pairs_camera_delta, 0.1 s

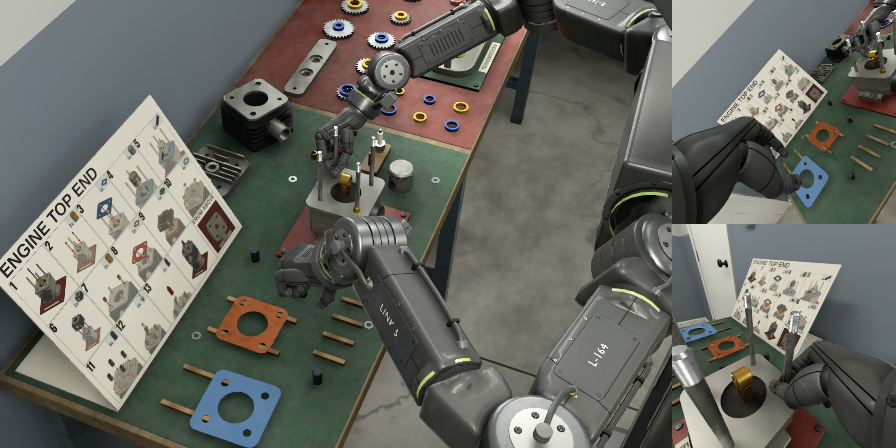R -3 -90 1500, 1 98 20, -100 2 -5, 0, tips 21 39 102, 15 40 103, 5 38 53, -8 35 47, -18 35 42. L -33 94 1123, 0 68 73, 79 45 -41, 15, tips 13 -20 104, 12 -59 105, 6 -36 62, -8 -34 56, -18 -33 50. Base. Camera 1954, 1 -68 -73

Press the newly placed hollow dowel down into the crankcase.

R: position x=+1 y=+0 z=+11 rotation rx=+0.2 ry=+0.4 rz=-0.1 thumb thumb_x=-4 thumb_y=+16 thumb_z=-8 index index_x=+3 index_y=-16 index_z=-10 middle middle_x=+0 middle_y=+0 middle_z=+0 ring ring_x=+0 ring_y=+1 ring_z=+0 little little_x=+0 little_y=+0 little_z=+0 | L: position x=+0 y=-2 z=+1 rotation rx=-0.2 ry=+0.0 rz=+0.0 grip=-1 thumb thumb_x=+0 thumb_y=+0 thumb_z=+0 index index_x=+0 index_y=+0 index_z=+0 middle middle_x=+0 middle_y=+0 middle_z=-1 ring ring_x=+0 ring_y=+0 ring_z=+0 little little_x=+0 little_y=+0 little_z=+0 | base forward=+0 left=+0 turn_left=+0.0
